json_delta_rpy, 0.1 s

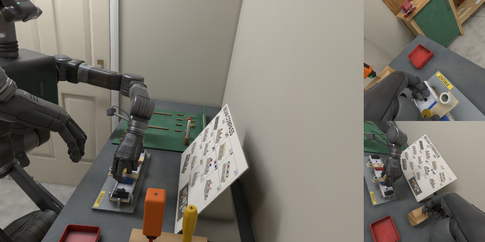R 518 -352 312, 0 0 -100, 64 77 0, 64, tips 14 7 124, 21 86 126, 4 87 126, -13 87 122, -27 89 109. L 517 -77 76, 0 0 -100, -9 100 0, 38, tips 24 -19 125, 24 -71 125, 6 -71 125, -10 -40 66, -22 -40 59. Base. Camera 846 -651 593, -23 87 -43, 94 31 11

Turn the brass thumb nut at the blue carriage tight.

{"right": {"position": {"x": -0.1, "y": 0.3, "z": 0.1}}, "left": {"position": {"x": 5.1, "y": -0.5, "z": -0.1}}}
